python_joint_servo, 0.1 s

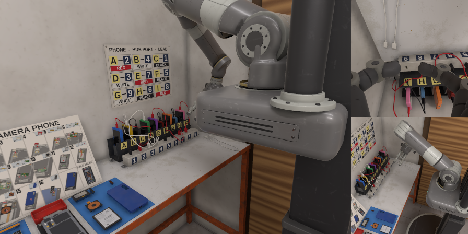R joints 6 60 -53 104 -83 -59 14, 509 -395 961, 25 -4 -97, 17 99 0, 27, tips 0 -26 158, 30 125 157, 0 24 160, -30 125 157. Torso joints 904. Base. Camera -153 535 1267, 68 -68 -27, -72 -70 -4
arm.servo_j([0.103, 1.050, -0.922, 1.811, -1.446, -1.026, 0.240])
arm.gripper.move(0.027)
arm.move_thumb(0.000, -0.026, 0.158)
arm.move_index(0.030, 0.125, 0.157)
arm.move_middle(0.000, 0.024, 0.160)
arm.move_ring(-0.030, 0.125, 0.157)
torso.move(0.904)
base.move(0.000, 0.000, 0.000)

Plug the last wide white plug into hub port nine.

arm.servo_j([0.103, 1.111, -0.925, 1.800, -1.502, -1.026, 0.317])
arm.move_ring(-0.030, 0.124, 0.156)
